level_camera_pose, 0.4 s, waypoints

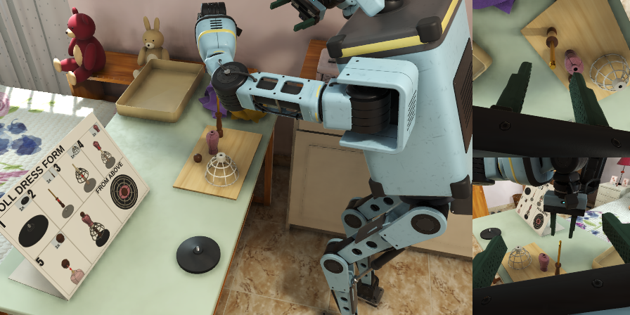R 146 642 1409, -81 7 -58, -58 -27 77, 110. L -75 792 1299, 0 100 0, 41 0 -91, 45. Base. Camera 1040, -1 66 75, 100 2 0
R536660602419507442442473577110 L481698575500600500541500409045 B500500500

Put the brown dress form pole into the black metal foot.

L481718574499600500541500409045
